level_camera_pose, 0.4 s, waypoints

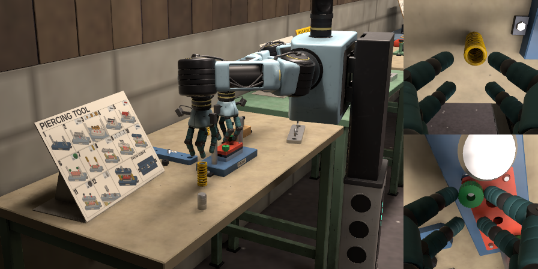R 80 580 1812, 0 100 0, 64 0 -77, 25, tips 18 -20 130, 19 21 131, -19 14 129, -19 -15 129. L -3 546 1571, 1 100 0, 52 0 85, 33, tips 19 25 131, 19 -25 131, -19 -25 131, -19 25 131. Base. Camera 665, 0 30 95, 100 1 0
R520645703500600500564500423025t500500500i500500500m500500500r500500500 L499636643501600500552500585033t500500500i500500500m500500500r500500500 B500500500

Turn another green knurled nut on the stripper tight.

R524645701500600500600500500020t500503501i500496500m500502502r500498502 L499636643501600500552500585034
